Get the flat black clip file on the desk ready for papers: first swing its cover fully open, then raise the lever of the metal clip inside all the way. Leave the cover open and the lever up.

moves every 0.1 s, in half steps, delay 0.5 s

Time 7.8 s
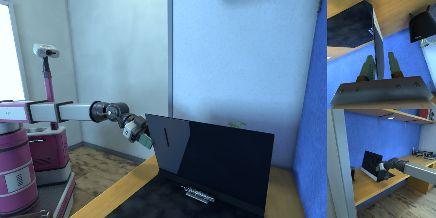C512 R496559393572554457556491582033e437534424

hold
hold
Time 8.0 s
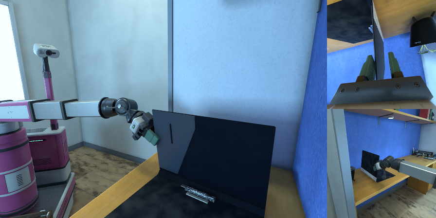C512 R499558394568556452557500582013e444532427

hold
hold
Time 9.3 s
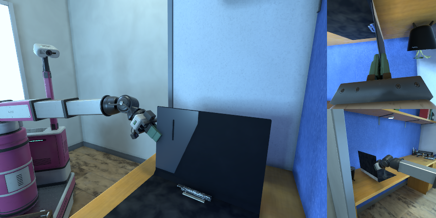C512 R493557395569556455551507586003e434532425

R412500495491478504500
R419500497489480504500
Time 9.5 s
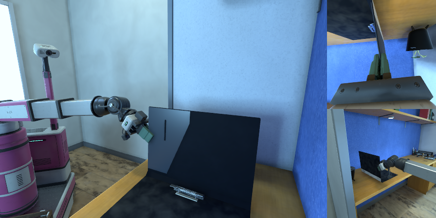C512 R485557394572556459544508589003e424532423

R432500501487482505500
R441500504485486506500
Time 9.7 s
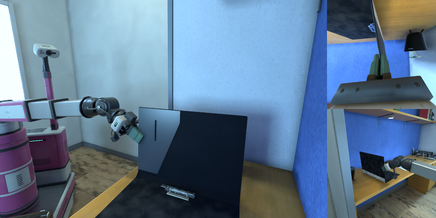C512 R475557393575556465536509593003e414532420

R459504512483490505500
R475506518478494504500
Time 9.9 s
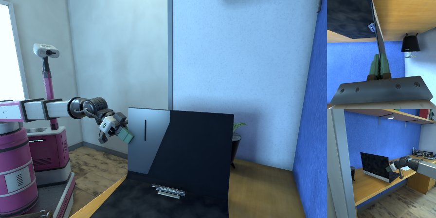C512 R466558392577556469529512595003e404533418

R490516536466498507500
R501524553452498510531
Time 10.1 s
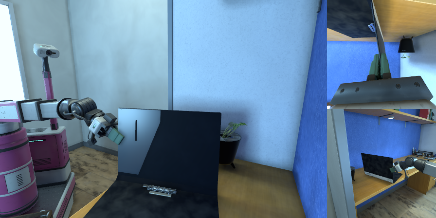C512 R457558392579556473520518596003e397533417

R508536564440494512500
R508544565434486517500
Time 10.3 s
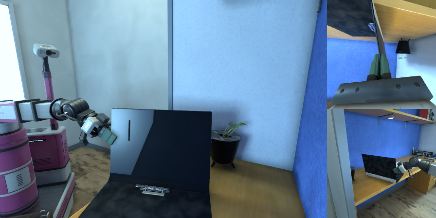C512 R452559393579555473516524596003e392534419

R509550561434472528500
R510552552436460540500
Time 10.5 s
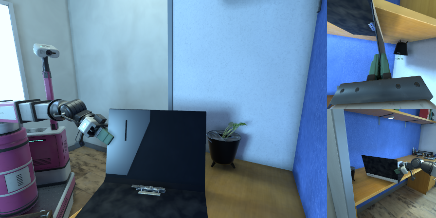C512 R451559395579554470515531594003e391536424

R512556542443450546500
R512556536450446547500
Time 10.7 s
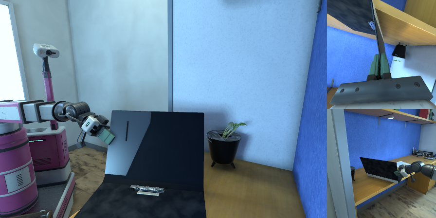C512 R452563401577549460513549586003e392542434

R511552528461448543500
R507544523471454537500
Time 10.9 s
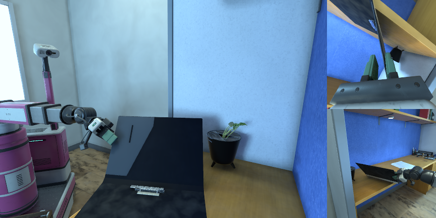C512 R453568408577544453505569573034e392548441

R501538519483460528500
R491532514491468521500
